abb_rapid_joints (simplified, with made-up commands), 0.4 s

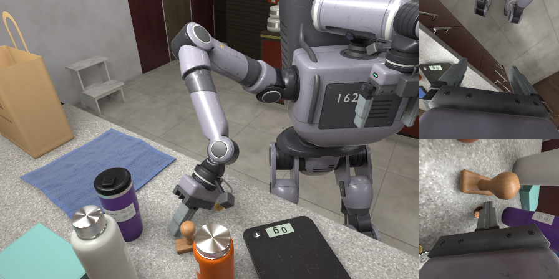R joints -26 131 0 112 -120 53 21, 467 -525 15, 45 -56 -70, 44 -54 72, 0. L joints 130 -1 -90 78 -51 97 -99, 337 -51 199, 0 0 -100, 0 100 0, 94. Torso joints 296. Camera 868 -416 537, -82 -4 -57, 0 100 -6
T_ROB_R: MoveAbsJ [-25.7,131.1,-0.3,112.2,-119.8,52.7,21.1], v10, fine, tool0;
T_ROB_R: g_MoveTo 0.0;
T_ROB_L: MoveAbsJ [130.0,-0.8,-90.0,77.5,-50.6,97.5,-99.0], v10, fine, tool0;
T_ROB_L: g_MoveTo 94.0;
Set_torso [296.4];

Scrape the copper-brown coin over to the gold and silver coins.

T_ROB_R: MoveAbsJ [-23.1,131.7,-0.1,121.1,-120.7,57.3,26.6], v150, fine, tool0;
T_ROB_R: g_MoveTo 0.1;
T_ROB_L: MoveAbsJ [130.0,-0.8,-89.9,77.4,-50.6,97.6,-99.1], v10, fine, tool0;
